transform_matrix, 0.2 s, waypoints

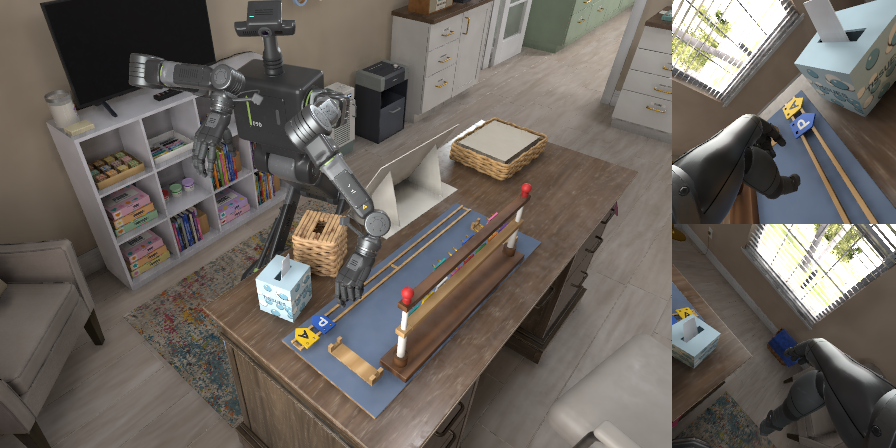R 430 76 1148, 0 0 -100, 100 0 0, 96, tips 15 -12 123, 21 106 124, 4 106 125, -13 107 122, -28 104 102. L 493 500 866, 2 9 -100, -95 31 1, 31, tips 15 -15 124, 15 -78 125, 7 -43 74, -10 -40 66, -21 -39 59. Base. Camera 1325 866 1838, -70 -35 -62, -43 90 -1
right matrix: -0.001 1.000 -0.004 0.430 1.000 0.001 -0.005 0.076 -0.005 -0.004 -1.000 1.148; gripper: 0.096; thumb: 0.015 -0.012 0.123; index: 0.021 0.106 0.124; middle: 0.004 0.106 0.125; ring: -0.013 0.107 0.122; little: -0.028 0.104 0.102
left matrix: -0.306 -0.952 0.023 0.493 -0.948 0.306 0.091 0.500 -0.093 0.006 -0.996 0.866; gripper: 0.031; thumb: 0.015 -0.015 0.124; index: 0.015 -0.078 0.125; middle: 0.007 -0.043 0.074; ring: -0.010 -0.040 0.066; little: -0.021 -0.039 0.059
base: 0.000 0.000 0.000

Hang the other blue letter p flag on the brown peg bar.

left matrix: -0.306 -0.952 -0.010 0.530 -0.951 0.307 -0.038 0.468 0.040 -0.002 -0.999 0.849
